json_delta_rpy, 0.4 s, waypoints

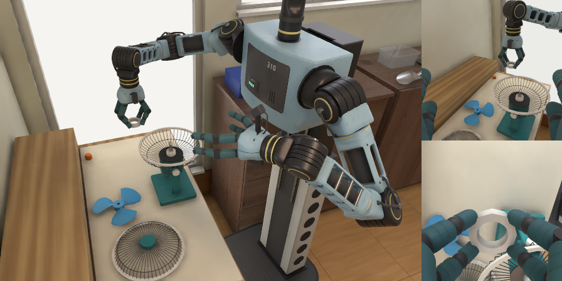R 445 -257 240, 1 -1 -100, -100 0 -1, 27, tips 19 -21 130, 19 23 131, -19 23 131, -19 -21 131. L 361 157 425, 39 -91 -15, -92 -39 -4, 112, tips 19 66 131, 19 -66 131, -19 -66 131, -19 66 131. Base. Camera 692 728 883, -39 -71 -59, -88 47 2

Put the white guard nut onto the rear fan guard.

{"right": {"position": {"x": -54.0, "y": 103.0, "z": 23.1}, "rotation": {"roll": 0.5, "pitch": 0.6, "yaw": 36.3}, "grip": 0.11, "thumb": {"thumb_x": 0.0, "thumb_y": 15.2, "thumb_z": -5.5}, "index": {"index_x": 0.0, "index_y": -24.1, "index_z": -9.7}, "middle": {"middle_x": 0.0, "middle_y": -24.1, "middle_z": -9.7}, "ring": {"ring_x": 0.0, "ring_y": 22.2, "ring_z": -8.8}}, "left": {"position": {"x": -0.1, "y": 0.4, "z": 0.1}}, "base": {"forward": -0.1, "left": 0.1, "turn_left": 0.0}}
